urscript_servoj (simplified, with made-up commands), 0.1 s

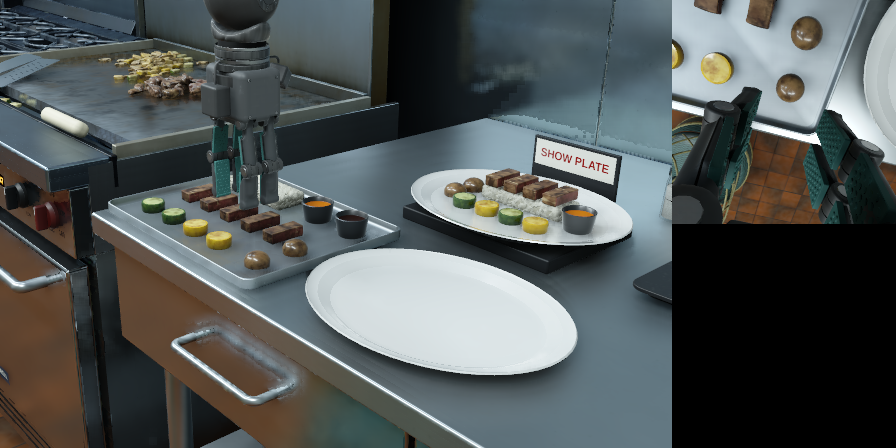R joints 124 12 7 96 -25 -31 14, 778 -270 114, -1 0 -100, 3 -100 0, 47. Torso joints 845. Camera 242 -1113 458, 58 72 -37, 78 -62 2
servoj([2.1577, 0.2098, 0.1170, 1.6730, -0.4354, -0.5328, 0.2443])
rq_move(149)
set_torso([0.845])

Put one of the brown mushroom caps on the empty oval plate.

servoj([2.1382, 0.2058, 0.1137, 1.6648, -0.4364, -0.5127, 0.2456])
